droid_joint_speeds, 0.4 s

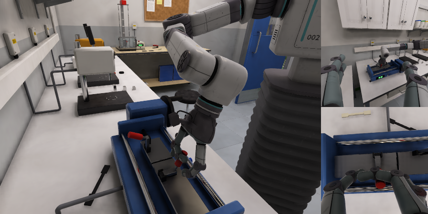R joints 54 58 -64 90 -130 78 -13, 557 -391 991, 26 -26 -93, -71 -70 0, 27, tips 0 -29 139, 12 -19 109, -12 51 147. L joints 12 39 -5 123 -79 52 -135, 443 97 1350, 38 -92 -7, -93 -38 -4, 126, tips 0 75 145, 12 -74 147, -12 -74 147. Torso joints 425. Camera 888 -318 1316, -83 -33 -44, -38 93 3

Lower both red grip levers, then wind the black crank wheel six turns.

[0.14, 0.18, 0.12, 0.01, 0.17, 0.12, -0.25, 0.79, 0.000, 0.000, 0.000, 0.000, -0.007, -0.006, 0.000, 0.000, 0.000, 0.01, 0.00, -0.01, -0.01, 0.00, 0.00, 0.00, 0.00, 0.000, 0.000, 0.000, 0.000, 0.000, 0.000, 0.000, 0.000, 0.000, 0.000]
